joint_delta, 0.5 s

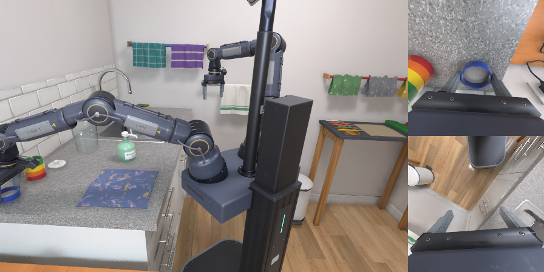R joints -28 15 -12 92 -16 80 20, 428 -169 1155, 0 0 -100, 0 100 0, 110. L joints 60 50 -5 39 -2 59 -12, 369 796 934, 16 19 -97, -78 63 -1, 70. Torso joints 563. Base. Camera -564 657 1451, 73 -56 -39, -60 -80 3

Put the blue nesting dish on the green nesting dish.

L486458495464497579507496 B500500500
